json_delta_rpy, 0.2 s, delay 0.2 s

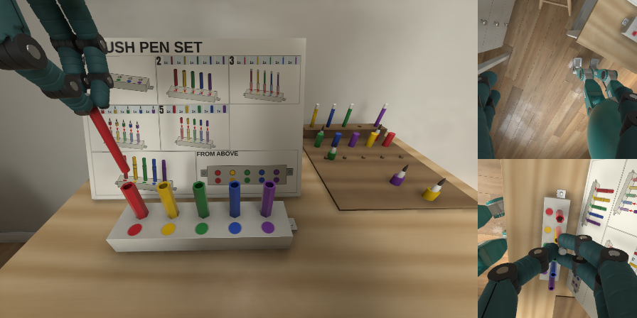R 403 33 228, 0 0 -100, 97 -23 0, 0, tips 0 -7 145, 12 9 147, -12 6 146. L 314 359 418, 0 -1 -100, 1 -100 1, 126, tips 0 75 145, 12 -74 147, -12 -74 147. Base. Head -24 37. Camera 188 -35 278, 73 -33 -60, -41 -91 0

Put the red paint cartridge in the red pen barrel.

{"right": {"position": {"x": 0.1, "y": 0.7, "z": -1.1}}}
